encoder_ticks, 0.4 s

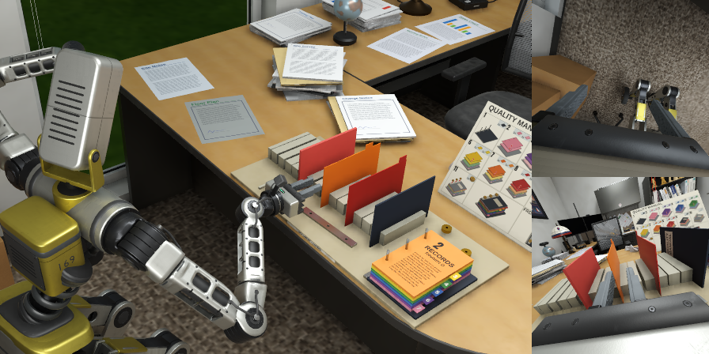R joints 25 46 -22 122 -13 -61 61, 561 -314 867, 97 -23 -2, -23 -97 -4, 22. L joints -3 115 29 117 -56 99 -143, 309 331 919, 0 0 -100, 0 -100 0, 110. Torso joints 183. Base. Camera -665 -1153 1972, 62 51 -59, 65 -76 2
2328,2571,1794,3438,1898,1354,2737,22,2019,3357,2376,3379,1415,3178,420,110,183,0,0,2048

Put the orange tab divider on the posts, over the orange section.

2391,2514,1748,3358,1862,1386,2705,22,2019,3357,2376,3380,1415,3178,420,110,183,0,0,2048
